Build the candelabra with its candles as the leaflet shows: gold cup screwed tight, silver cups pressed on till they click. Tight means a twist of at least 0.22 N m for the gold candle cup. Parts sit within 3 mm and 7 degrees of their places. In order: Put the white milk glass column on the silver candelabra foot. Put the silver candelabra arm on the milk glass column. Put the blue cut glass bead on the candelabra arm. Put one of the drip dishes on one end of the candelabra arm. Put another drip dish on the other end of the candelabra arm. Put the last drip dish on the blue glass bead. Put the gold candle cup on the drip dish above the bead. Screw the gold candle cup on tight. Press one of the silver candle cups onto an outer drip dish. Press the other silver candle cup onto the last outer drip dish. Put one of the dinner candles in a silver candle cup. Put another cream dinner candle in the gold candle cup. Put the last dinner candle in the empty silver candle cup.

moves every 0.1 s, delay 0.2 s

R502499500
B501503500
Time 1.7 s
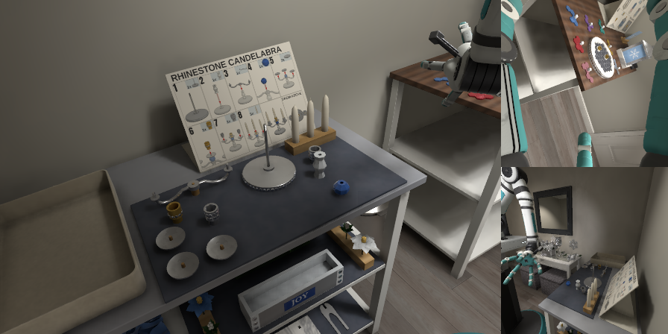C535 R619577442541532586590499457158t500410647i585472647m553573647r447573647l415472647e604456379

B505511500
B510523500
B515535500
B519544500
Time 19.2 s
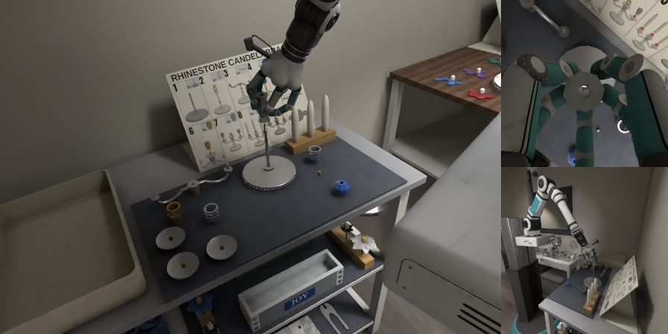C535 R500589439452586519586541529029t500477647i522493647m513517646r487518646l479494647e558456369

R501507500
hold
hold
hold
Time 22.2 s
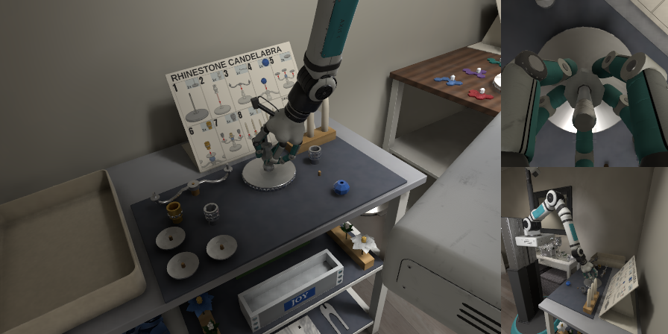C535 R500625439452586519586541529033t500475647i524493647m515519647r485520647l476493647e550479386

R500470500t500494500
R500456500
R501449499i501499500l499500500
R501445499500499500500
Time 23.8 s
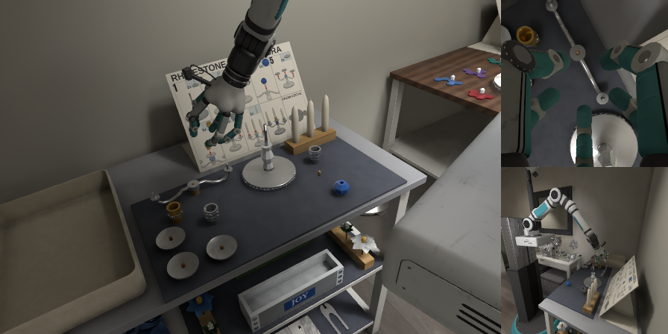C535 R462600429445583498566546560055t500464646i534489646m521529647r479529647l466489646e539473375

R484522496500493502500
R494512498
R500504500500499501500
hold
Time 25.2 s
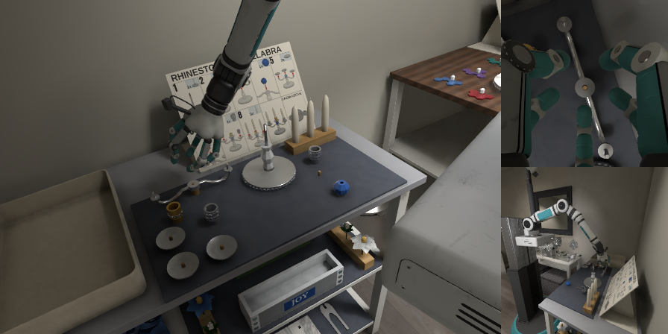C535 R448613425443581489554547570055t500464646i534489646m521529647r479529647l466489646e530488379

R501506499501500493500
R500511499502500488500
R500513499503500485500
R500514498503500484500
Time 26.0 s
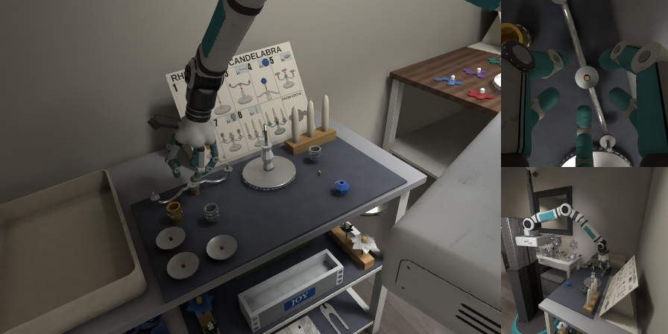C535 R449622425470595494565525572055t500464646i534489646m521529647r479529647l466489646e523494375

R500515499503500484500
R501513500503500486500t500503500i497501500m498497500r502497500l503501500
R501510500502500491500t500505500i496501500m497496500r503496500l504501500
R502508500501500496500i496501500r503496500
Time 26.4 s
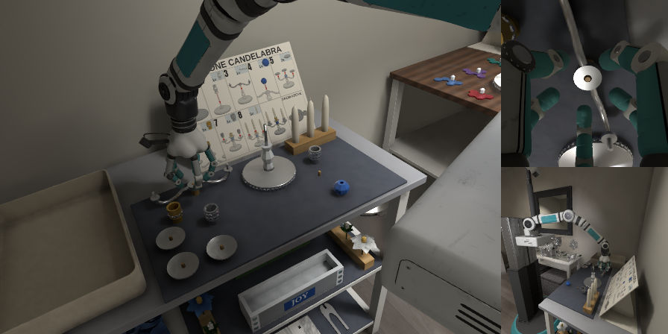C535 R449628425491600498569508572055t500464646i534489646m521529647r479529647l466489646e517505373

R502508500t500505500i496501500m497496500r503496500l504502500
R501506499t500505500i496501500m497496500r503496500l504502500
R501503499t500505500i496501500m497496500r503496500l504502500
Rt500505500i496501500m497496500r503496500l504501500
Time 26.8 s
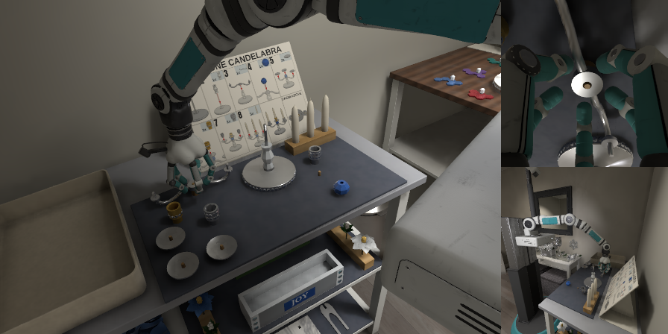C535 R449633425500600500569500572044t500470646i530490646m518524647r482524647l470490646e515512372

Rt500505500i496501500m497496500r504496500l504501500
Rt500505500i496502500m497496500r504496500l504501500
Rt500505500i496502500m500500499r504495500l504501500
R501499500t500505500i498501500m500500499r504495499l504501500
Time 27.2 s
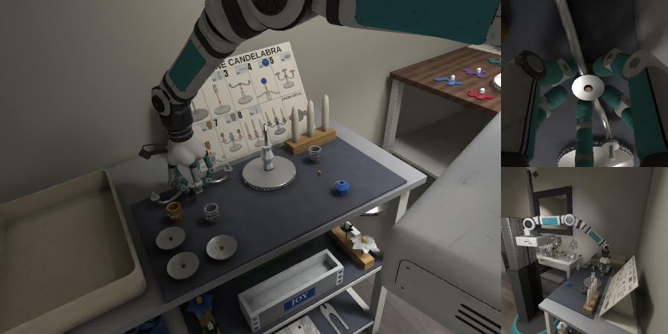C535 R449634425500600500569500572035t500475647i526491646m515521647r485521647l474492646e514513372

Rt500506500i500500499r504494499l504501500
Rt500506499i500500499r505495499l504501500
Rt500507499r502499499l504502500
Rt500502499l505502500
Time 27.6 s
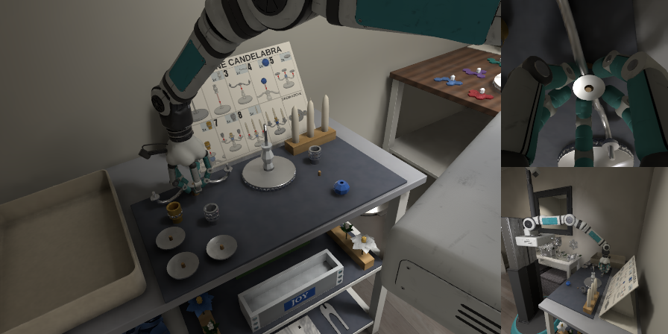C535 R449634425500600500569500572028t500480648i525492647m516522647r487516647l479493647e514513372

Rl505502500
Rl505501500
R502493500t500505498i497501499m498496498r504496498l503501498
R502482500501498500500t500512495i488503495m492489494r509489493l511504493
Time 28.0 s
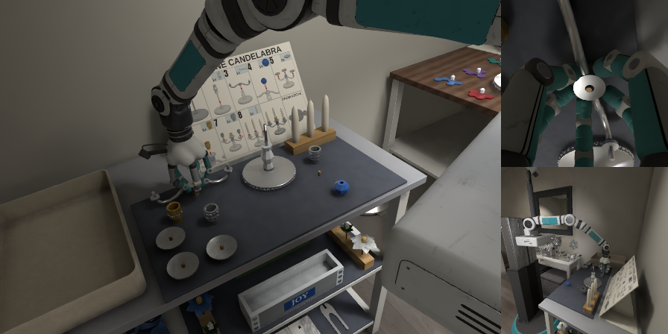C535 R449634425500600500569500572028t500481648i526492646m516522647r488516647l483495647e514513372

R502472501501493500500t500517491i480506490m487482489r513483488l519506487
R504467502500487500500t500518490i478507488m486481488r514481486l521507486
R508466502499483500500t500515492i482506491m488483490r512484489l517505490
R510467502500482500500t500516491i480506489m487481488r513482487l519506488
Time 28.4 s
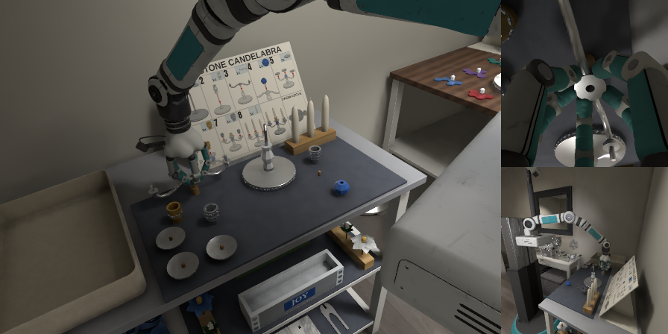C535 R449626425500600501564500577025t500483647i524493646m515521646r489515646l485495646e515507371

R513468502500482500500t500517490m486480487r514482486l519506487
R516470503500482499500
R518471505500482499500
R520473506500482500500
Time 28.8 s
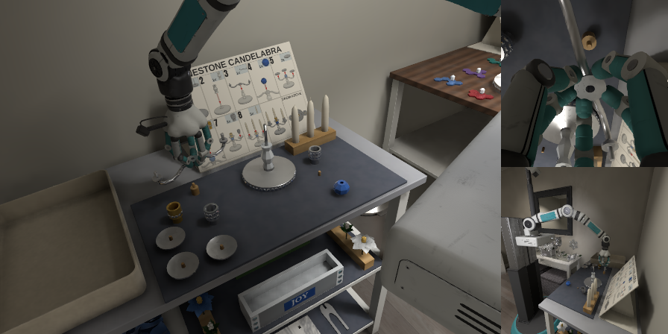C535 R453613426500600500541500591025t500483647i524493646m515521646r489515646l485495646e518495371

R522474506500481500500
R524476505500481500500i480507489l519506488
R525477506500482500500
R526479506499482500500
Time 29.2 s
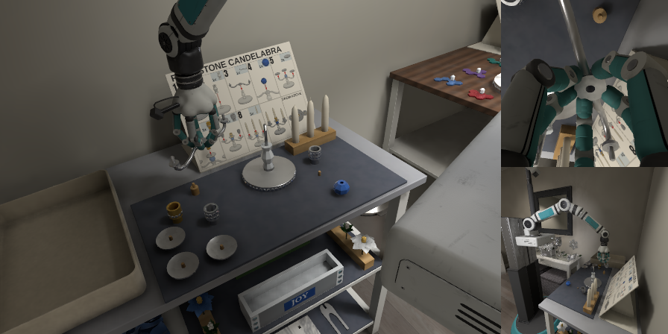C535 R462602429500600501514499599025t500483647i524493646m515521646r489515646l485495645e524484370

R527480507499482499500
R528482507500482499500
R529483508500482500500
R529485507500482500500
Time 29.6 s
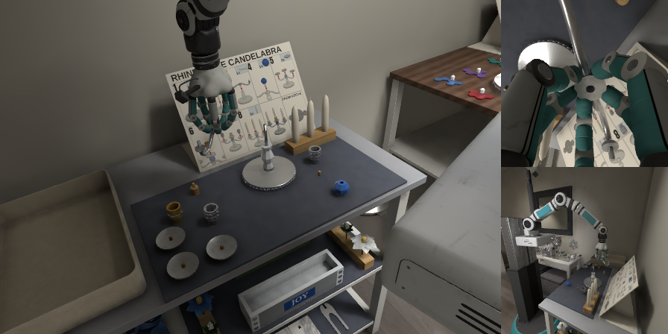C535 R472594432500600500487500599025t500483647i524493646m515521646r489515646l485495646e531475370

R530487508500482500500
R531490508500482500500
R532493508500482500500t500516491i480508488m487480487r514482487
R532497508500481499500
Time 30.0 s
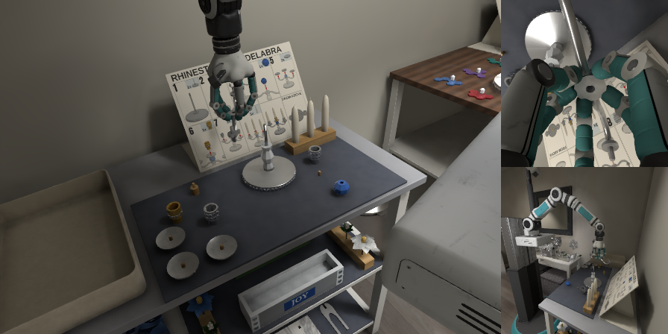C535 R485588435500600500460500592025t500483647i524493646m515521646r489515646l485495646e538469370

R530504507500482499500
R525511506500483500500
R518514504500486500500
R510514502500489500500
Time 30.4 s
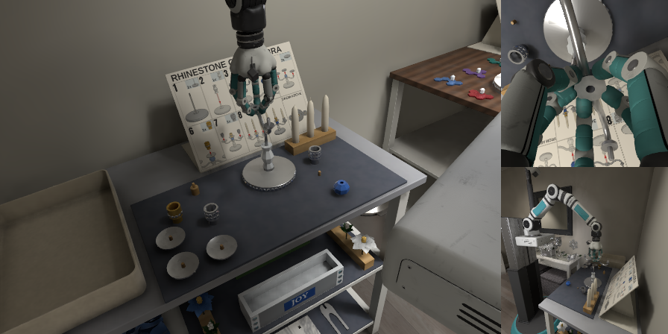C535 R496588439500600500440500580025t500483647i524493646m515521646r489515646l485495646e544465371

R504510501500493500500
hold
Rl518507488
R501498499
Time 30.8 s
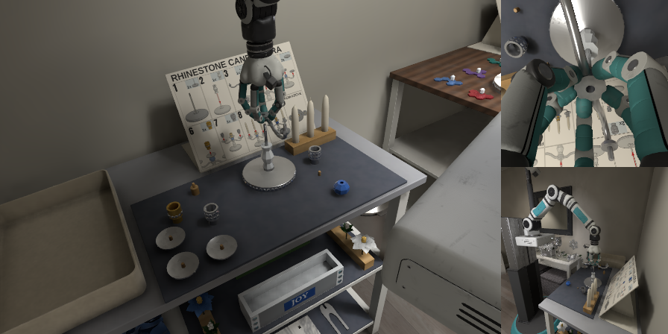C535 R501595440500600500427500568025t500483647i524493646m515521646r489515646l485495646e545467374

hold
hold
R501504499
R502509498
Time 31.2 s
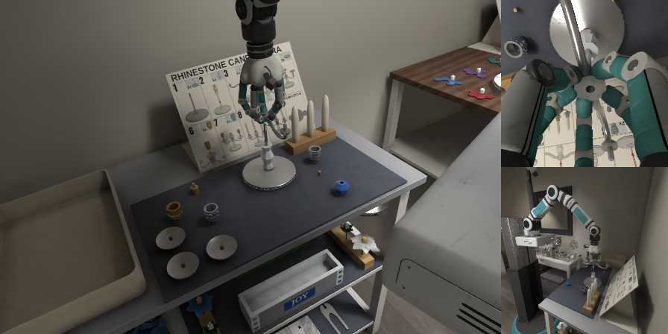C535 R501594440500600500427500568025t500483647i524493646m515521646r489515646l485496646e545467374

R502510498
R502507499
R501503500
R501500500
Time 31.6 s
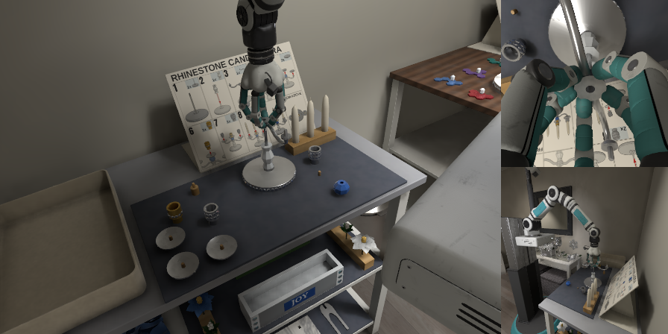C535 R501598440500600500427500568025t500483647i524493646m515521646r489515646l485496646e544469375

hold
hold
R501511499
R501524499
R501530500
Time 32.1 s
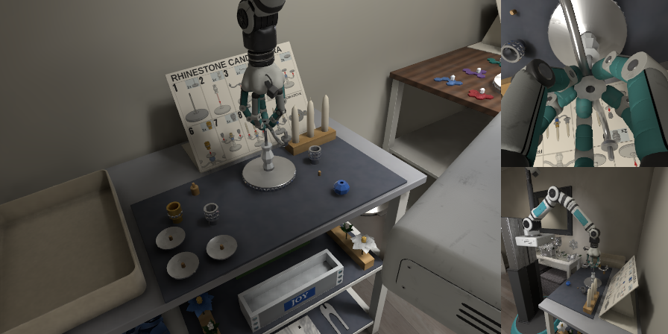C535 R501599440500600500427500568025t500483647i524493646m515521646r489515646l485496646e544470375

R501529499t500517490i480506489m487481488r514482486l520506487
R501520499
R501510499
R501503499
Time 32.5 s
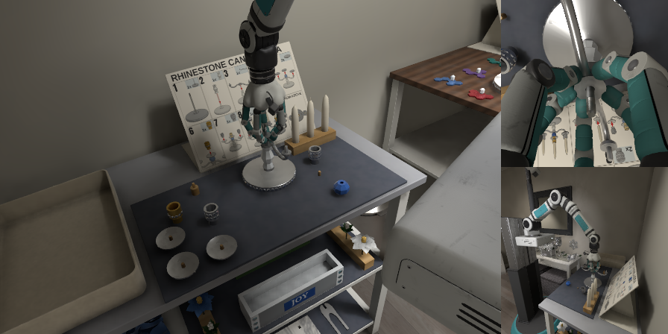C535 R501611440500600500427500568025t500483647i523493645m515521646r488515646l485496646e541476379

hold
hold
Rt500513493i485505492m490485492r511486490l515505491
R501498500t500504498i495502498m496495498r504495497l505502497
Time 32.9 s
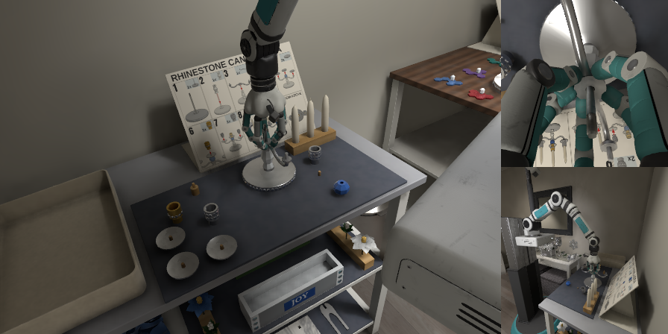C535 R501614440500600500427500568025t500483647i523493645m515521646r489515646l485495646e541478380

Rt500499500i501500500m500501500r500501500l499500500
hold
Rt500499500m500500499r500501500
R501495499i500500499m500500499r500500499l500500499
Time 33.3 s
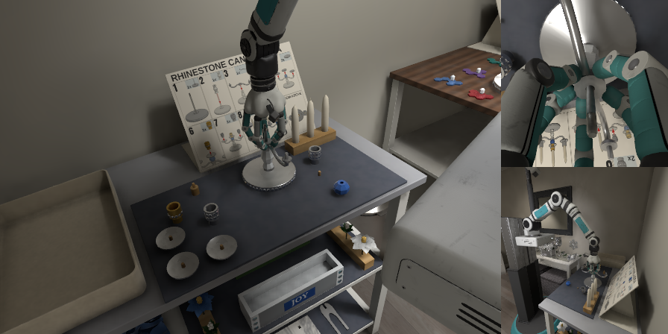C535 R501614440500600500427500568028t500482647i525492646m516523647r488516647l484495646e541478380

R501483499t500497499i502499499m502502499r499502499l498499499
R502470499t500491499i507497500m504505500r496506499l491497500
R503462499499505501500t500490500i508497501m505506500r495507500l489496501
R504462498496510503500t500497500i502499501m501501501r499502501l495498501
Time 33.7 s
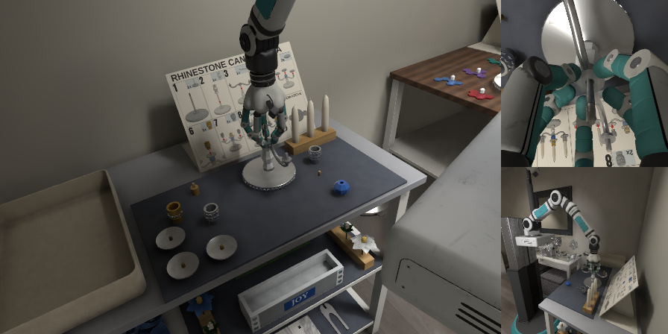C535 R501609440500600500427500568031t500480647i526492645m516524646r487517646l483495645e541476379

R507465496495513504500t500497500i503499501m502501500r498503501l496498501
R513469493494515504500t500495500i505498500m503503500r497504500l495498500
R519475489494517505500t500492500i508497500m505506500r495507500l492497500
R524482485494517505500i505498500m503505500l493498500
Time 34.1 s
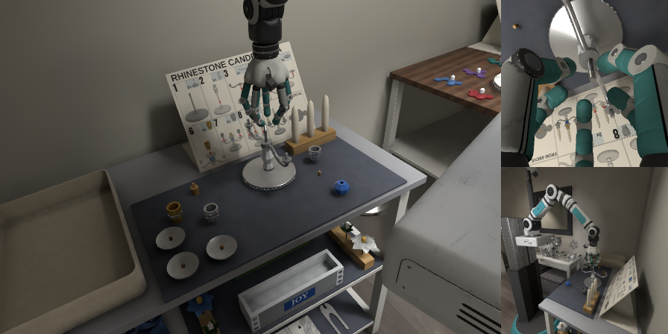C535 R503594438495600495438501578043t500473646i532490646m520527646r484522647l475492646e546467375

R528491483494516505500m501502500
R529498482494516505500i499500500m499499500
R529504482493516505500i498501500m499498500
R529508482493516504500i497501500m498498500
